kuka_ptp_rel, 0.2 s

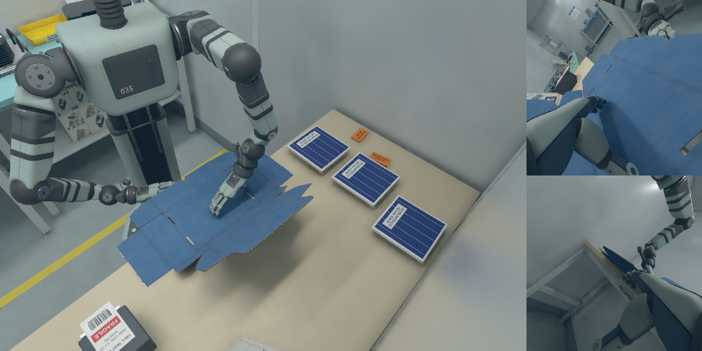R joints 28 35 44 89 -64 -13 -141, 198 -27 705, 29 61 -74, 32 66 68, 81, tips 13 -31 89, 17 110 90, 3 111 90, -11 111 88. L joints 106 -5 -14 107 -50 8 -81, 394 112 806, 0 2 -100, -19 98 2, 81, tips 13 31 89, 17 -110 90, 3 -110 91, -11 -111 87. Torso joints 774. Base. Camera 991 -182 1710, -53 37 -76, 56 83 2

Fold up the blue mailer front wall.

R: PTP_REL {A1 2.09, A2 0.78, A3 2.11, A4 0.82, A5 3.05, A6 0.06, A7 1.18}
L: PTP_REL {A1 -1.59, A2 0.05, A3 0.32, A4 -1.45, A5 0.36, A6 0.28, A7 0.10}
